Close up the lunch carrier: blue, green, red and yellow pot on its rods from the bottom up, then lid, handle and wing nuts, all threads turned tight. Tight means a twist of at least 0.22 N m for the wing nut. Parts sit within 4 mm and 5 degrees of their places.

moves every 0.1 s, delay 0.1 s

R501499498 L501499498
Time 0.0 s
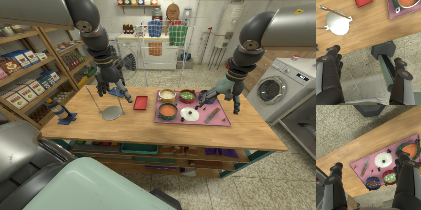C545 R569585335500600500409500542126t500425645i523574647m500574647r477574647e593497263 L452576345500600500590500457126t500576645i523426647m500426647r477426647e398491293 E525544

R501497498 L501497498
R500493499e499494502 L500492499e502493502
R500486499e499487502 L500485499e501485502
R500480498e499481502 L500479498e502480502
R501475498e499479501 L501475498e503478501
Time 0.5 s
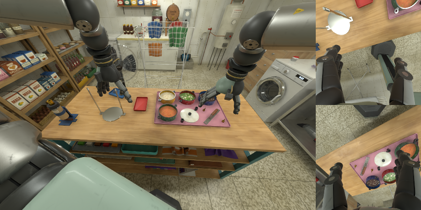C545 R569584335500600500409500542126t500425645i523574647m500574647r477574647e593498263 L452576345500600499590500457126t500576645i523426647m500426647r477426647e398492293 E525544

R501473498e498478500 L501473498e503477500
R501477498e498480501 L501477498e503478501
R500479498e499481502 L500479498e502479502
R500480499e499481502 L500480499e502479502
R501480499e499481502 L500479499e502479502
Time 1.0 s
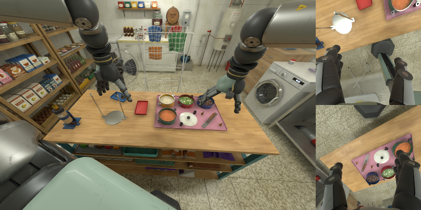C545 R569583335500600500409500542126t500425645i523574647m500574647r477574647e593498263 L452575345500600499590500457126t500576645i523426647m500426647r477426647e398491293 E525544

R501479498e499480501 L501478498e502479502
R501479498e499481501 L501479497e501480502
R500479498e499481502 L501479498e502480502
R500479498e499481502 L500479499e502479502
R500480498e499481502 L500480498e502480502
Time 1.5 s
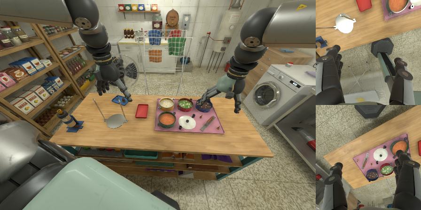C545 R569583335500600500409500542126t500425645i523574647m500574647r477574647e593498263 L452575345500600500590500457126t500576645i523426647m500426647r477426647e398491293 E525544

R501480498e499481502 L501480498e501480502
R501482498e500482502 L501482498e501481504
R501488498e501486503 L501487498e500484505
hold
L500498499
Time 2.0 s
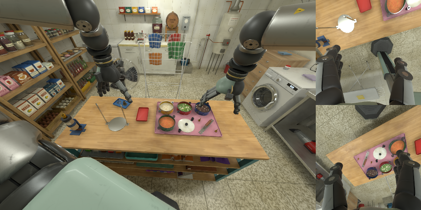C545 R569585335500600500409500542126t500425645i523574647m500574647r477574647e593498263 L452577345500600499590500457126t500576645i523426647m500426647r477426647e398491293 E525544

hold
hold
R500498498
hold
B501500505
B502500513
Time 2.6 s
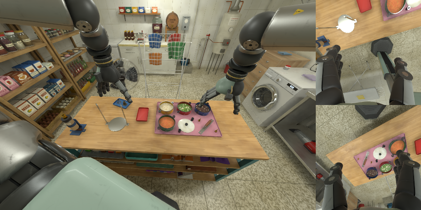C545 R569585335500600500409500542126t500425645i523574647m500574647r477574647e593497263 L452576345500600499590500457126t500576645i523426647m500426647r477426647e398491293 E525544

B504501523
B506501533
B508501541
B509501549
B510502557
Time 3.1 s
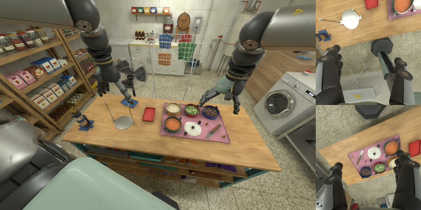C545 R569584335500600500409500542126t500425645i523574647m500574647r477574647e593497264 L452576345500600499590500457126t500576645i523426647m500426647r477426647e398491294 E525544

B511502563
B512502570
B513502574
B514502576
B514502579
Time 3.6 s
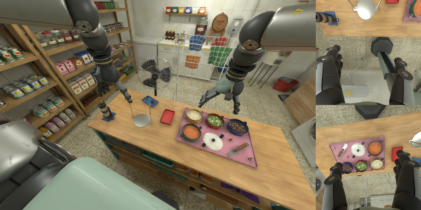C545 R569584335500600500409500542126t500425645i523574647m500574647r477574647e593497263 L452576345500600499590500457126t500576645i523426647m500426647r477426647e398491293 E525544

B514503582
B514503580
B514502579
B514502579
B513502573
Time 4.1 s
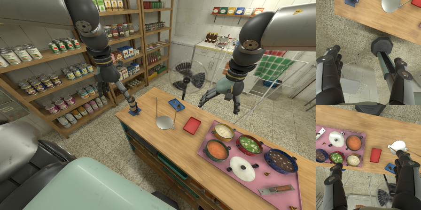C545 R569584335500600500409500542126t500425645i523574647m500574647r477574647e593497263 L452576345500600499590500457126t500576645i523426647m500426647r477426647e398491293 E525544

B512502568
B511502563
B510502557
B509501551
B508501541
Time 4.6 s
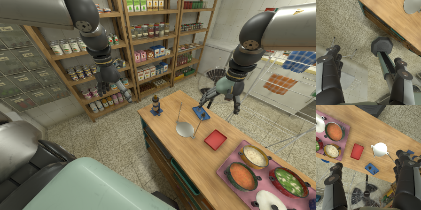C545 R569584335500600500409500542126t500425645i523574647m500574647r477574647e593497263 L452576345500600499590500457126t500576645i523426647m500426647r477426647e398491293 E525544

B506501533
B504501523
B502500513
hold
hold
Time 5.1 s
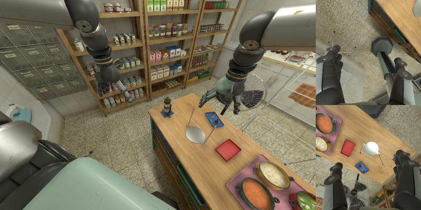C545 R569584335500600500409500542126t500425645i523574647m500574647r477574647e594497263 L452576345500600499590500457126t500576645i523426647m500426647r477426647e398491293 E525544

hold
hold
hold
hold
E488500
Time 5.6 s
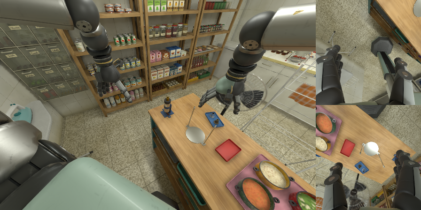C545 R569584335500600500409500542126t500425645i523574647m500574647r477574647e593497263 L452576345500600499590500457126t500576645i523426647m500426647r477426647e398491293 E525544

E462501
E429501
E400502
E383502
E386502
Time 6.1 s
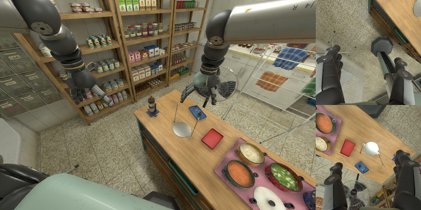C545 R541584349500600500402500519126t500425645i523574647m500574647r477574647e582497285 L426576330500600499598500480126t500576645i523426647m500426647r477426647e385490267 E511545

E406501
E439501
hold
hold
hold
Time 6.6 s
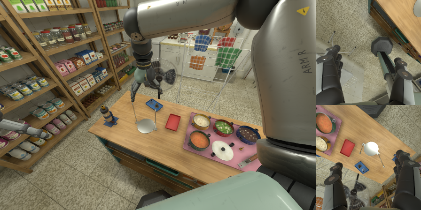C545 R484584355500600500404500474126t500425645i523574647m500574647r477574647e550497316 L389576287500600499597500525126t500576645i523426647m500426647r477426647e381490213 E485545

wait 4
Rt500496498i500504498m500504498r500504498
Rt500487492i500514493m500514493r500514493
Rt500479485i500522487m500522487r500522487
Rt500477482i500523484m500523484r500523484
Ri500517488m500517488r500517488
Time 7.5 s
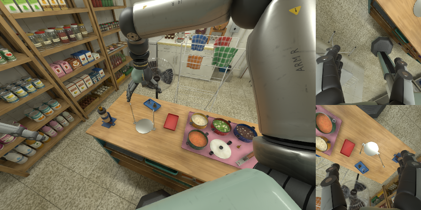C545 R483584355500600500404500472126t500415639i523586641m500586641r477586641e548497317 L388576286500600499596500526126t500576645i523426647m500426647r477426647e381490211 E484545

Rt500489491i500509493m500509493r500509493
hold
hold
R510503499500498500500t500502502i500499501m500499501r500499501
R519507499500495500500t500506505i500495503m500495503r500495503
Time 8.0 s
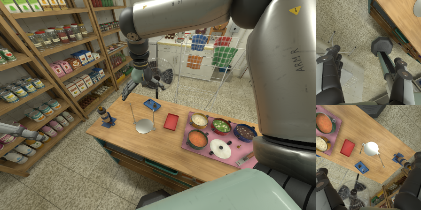C545 R483584355500600500404500472126t500398626i523602629m500602629r477602629e548497317 L388576286500600499596500526126t500576645i523426647m500426647r477426647e381490211 E484545

R531511499500492500500t500510508i500491505m500491505r500491505
R541515500500490500500t500511509i500489507m500489507r500489507
R549519499500488501500t500505504i500489507m500489507r500489507
R552521499500487500500t500505504i500496503m500496503r500496503
R552521499500486500500t500505504i500497502m500497502r500497502e542513502
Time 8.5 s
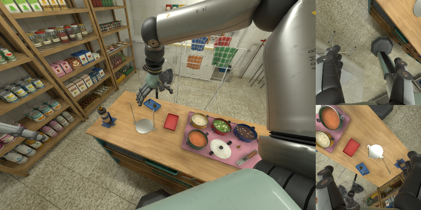C545 R500591355500600500409500458126t500408634i523591636m500591636r477591636e565499318 L388576286500600499596500526126t500576645i523426647m500426647r477426647e381490211 E484545

R552522499500485500500t500501501i500498501m500498501r500498501e542515500
R553523499500484500500t500507504i500494504m500494504r500494504e543520499
R553521499500484500500t500502501i500498501m500498501r500498501e542522497
R553521499500483499500t500506503i500497501m500497501r500497501
R552521499500482499500t500499500i500501499m500501499r500501499
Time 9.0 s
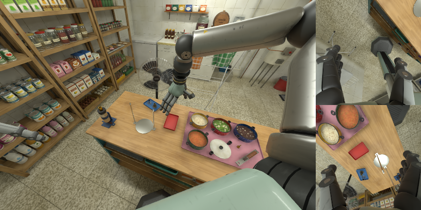C545 R528603355499600500425500434126t500413638i523585640m500585640r477585640e589508317 L388576286500600499596500526126t500576645i523426647m500426647r477426647e381490211 E484545

R552522499500482500500e539525490
R552521499500483500500e538527488
R551521499500483500500e533523486
R551521499500482499500e532527485
R550521499500482499500
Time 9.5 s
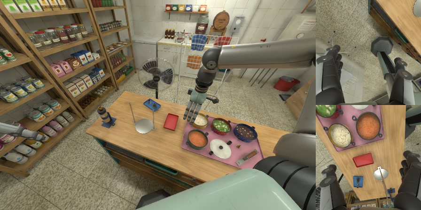C545 R556616355499600500451499413126t500412637i523586639m500586639r477586639e610520309 L388576286500600499596500526126t500576645i523426647m500426647r477426647e380490211 E484545

R552521499500482500500
R551521499500482500500e526527481
R551521499500482499500e524530481
R550521499501483499500e520529481
R550521499501483500500e517525480
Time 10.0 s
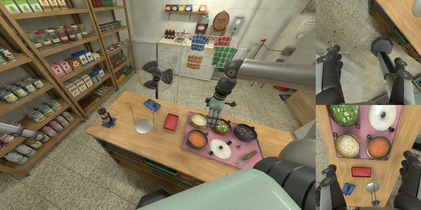C545 R584628355499600500483499402126t500412637i523586639m500586639r477586639e626536298 L388576286500600499596500526126t500576645i523426647m500426647r477426647e380490211 E484545

R551521499500482500500e514522482
R549520499500482499500e511521486
R550520499500482499500e509517488
R551521499500482500500e506512491
R549520500501483500500e504509494
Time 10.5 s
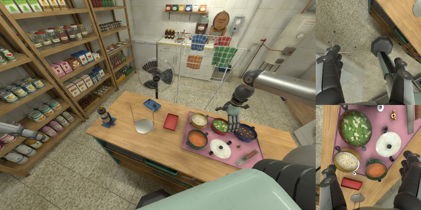C545 R612640356500600499516499401126t500412637i523586639m500586639r477586639e633549289 L388576286500600499596500526126t500576645i523426647m500426647r477426647e380490212 E484545

R549520499501483499500e502506497
R550520499501482499500e500505502
R550520499501482500500e497505506
R550520499501482500500e495506510
R550519500500482499500e491507517
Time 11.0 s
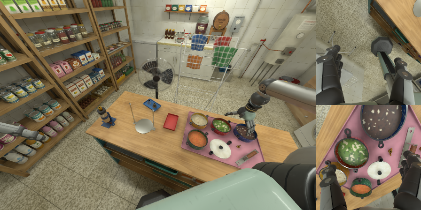C545 R640652356499600500547500412126t500412637i523586639m500586639r477586639e633552288 L388576286500600499596500526126t500576645i523426647m500426647r477426647e380490212 E484545

R546517500500484499500e488509521
R540514500501486499500e488512519
R530511498501489499500
R520508498501493499500
R509502500
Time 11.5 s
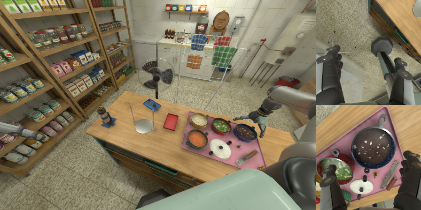C545 R662661356500600500570500428126t500412637i523586639m500586639r477586639e628557297 L388576286500600499596500526126t500576645i523426647m500426647r477426647e380490211 E484545

R502499499500499500500
R499498499
hold
hold
hold
hold
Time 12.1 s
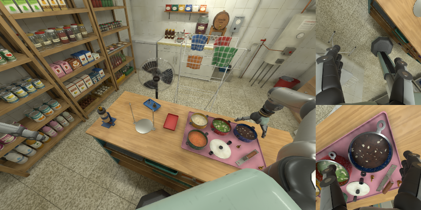C545 R665662356500600500572500431126t500412637i523586639m500586639r477586639e626559299 L388576286500600499596500526126t500576645i523426647m500426647r477426647e380490211 E484545

hold
R499498497
hold
R499498498
hold
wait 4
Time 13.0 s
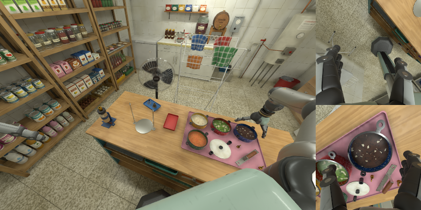C545 R665662356500600500572500430126t500412637i523586639m500586639r477586639e627558298 L388576286500600499596500526126t500576645i523426647m500426647r477426647e380490211 E484545

R501506498
R503514498
R503521498
R503524499501499499500
R501521499
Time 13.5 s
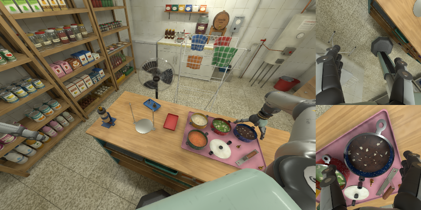C545 R666670355499600500572500431126t500412637i523586639m500586639r477586639e625562301 L388576286500600499596500526126t500576645i523426647m500426647r477426647e380490212 E484545

R500515498
R500507498
R499501498500500500500
hold
R499499499
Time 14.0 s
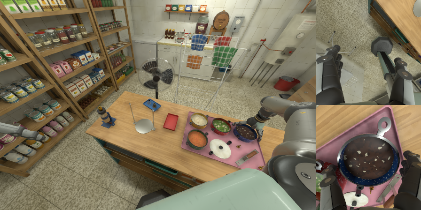C545 R666676355500600500572500431126t500412637i523586639m500586639r477586639e623567302 L388576286500600499596500526126t500576645i523426647m500426647r477426647e380490211 E484545

R500499499
hold
Rt500504502i500500501m500500501r500500501
Rt500507504i500496503m500496503r500496503
Rt500510506i500492505m500492505r500492505
Rt500511506i500490506m500490506r500490506
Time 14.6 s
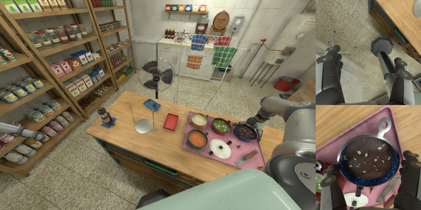C545 R667676355500600500573500431126t500416640i523584641m500584641r477584641e622567303 L388576286500600499596500526126t500576645i523426647m500426647r477426647e380490211 E484545

Rt500510504i500489505m500489505r500489505
Rt500504501i500488503m500499500r500488503
Rt500505502i500497501m500494502r500497501
Rt500518506i500496502m500489504r500495502
Rt500529509i500492504m500484506r500491504
Rt500528508i500489504r500489504
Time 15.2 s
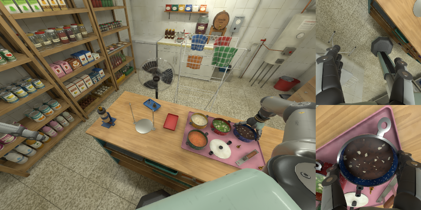C545 R667676355500600500573500431126t500422643i523574646m500578644r477574645e622567303 L388576286500600499596500526126t500576645i523426647m500426647r477426647e380490211 E484545

R499498498t500534509i500482506m500476508r500481506
R499491498t500533508i500482505
R499482499
R498468499i500484504m500478507r500483505
R494456498500501500500
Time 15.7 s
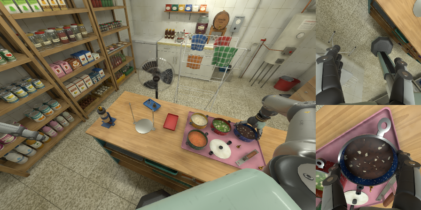C545 R666673355500600500573500431126t500423644i523572647m500577645r477573646e624564301 L388576286500600499596500526126t500576645i523426647m500426647r477426647e380490211 E484545

R483453499500502500500
R470456501500503501500
R459467502500505501500
R451476504500506500500
R449481505499507500500
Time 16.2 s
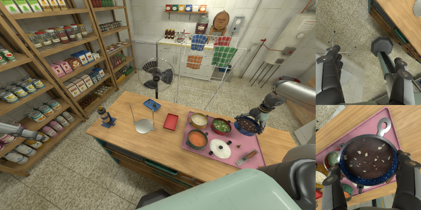C545 R655651356500600501569501428126t500423644i523572647m500577645r477573646e632554290 L388576286500600499596500526126t500576645i523426647m500426647r477426647e380490212 E484545

R448483505500507501500
R446483504500506501500
R447482503500506500500
R448482504500507500500
R447482504500507501500e492492514 Le500500503
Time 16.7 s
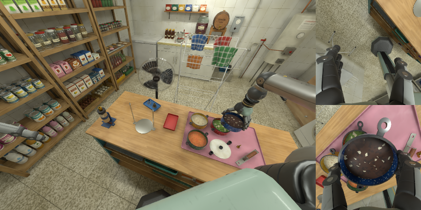C545 R627643359500600500559500419126t500423644i523572647m500577645r477573646e633552288 L388576286500600499596500526126t500576645i523426647m500426647r477426647e380490211 E484545

R447482504500507501500
R449482505500506500500
R449483504499506500500
R447483504500507501500e483484523
R447482504500507501500e480477524
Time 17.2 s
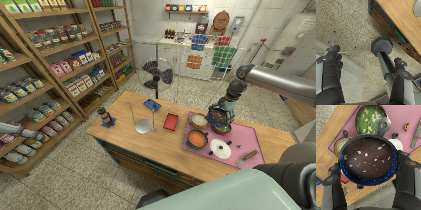C545 R599634362500600500549500413126t500423644i523572647m500577645r477573646e628548297 L388576286500600499596500526126t500576645i523426647m500426647r477426647e380490211 E484545

R447481504500507500500e476475526
R448482503500507500500e474479526
R448482504500506500500e472478525
R448482504500506500500e469479525
R448482504500507501500e467482524
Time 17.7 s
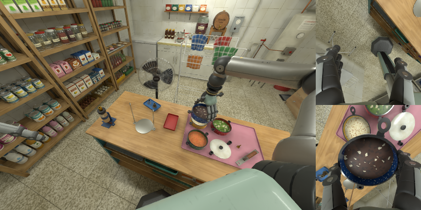C545 R571626365500600500537500407126t500423644i523572647m500577645r477573646e616536310 L388576286500600499596500526126t500576645i523426647m500426647r477426647e380490211 E484545

R449482504500507501500e465479521
R449482504500507500500e462480520
R448482505501506500500e460484520
R449483504501506500500e459484517
R449484504500506501500e456481514
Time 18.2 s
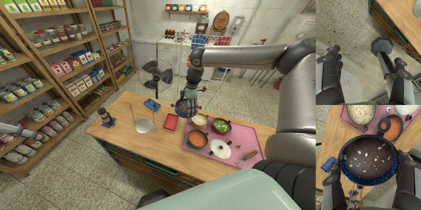C545 R543617368500600500524500403126t500423644i523572647m500577645r477573646e597526321 L388576286500600499596500526126t500576645i523426647m500426647r477426647e381490211 E484545

R448486504500506501500
R448488504500506500500
R446490504500505500500
R447493504500504501500e449495508
R447495504501504501500e446493504
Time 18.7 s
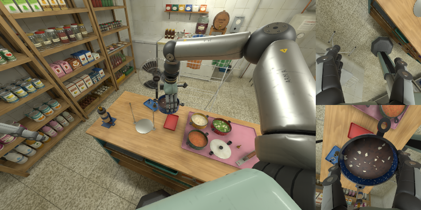C545 R514612371500600499514499401126t500423644i523572647m500577645r477573646e573521329 L388576286500600499596500526126t500576645i523426647m500426647r477426647e381490211 E484545

R448495505501504500500e445498502
R447497504501504500500e443505501
R447498504501504501500e443509498
R449500504500503501500e442512494
R460508504500503500500
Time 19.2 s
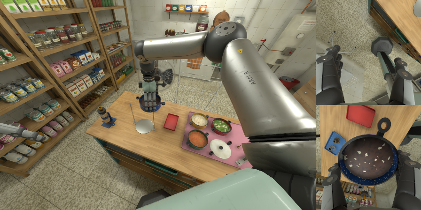C545 R485611374500600500506500400126t500423644i523572647m500577645r477573646e544521330 L388576286500600499596500526126t500576645i523426647m500426647r477426647e381490211 E484545

R472517502501502500500
R487518501
R498514500
R503507499r500484504
R503501498
